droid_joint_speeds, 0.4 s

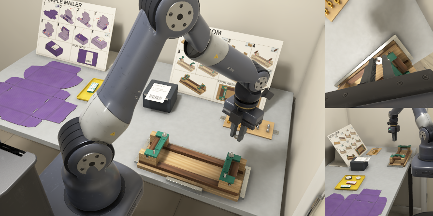R joints 44 39 87 0 54 -19, 393 -316 133, 0 0 -100, -42 -91 0, 17. Torso joints 539. Base. Camera -317 -341 789, 72 28 -64, 38 -92 2

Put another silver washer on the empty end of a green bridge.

[0.41, -0.29, 0.55, 0.01, -0.26, -1.21, 1.00, 0.000, 0.000, 0.000, 0.000]
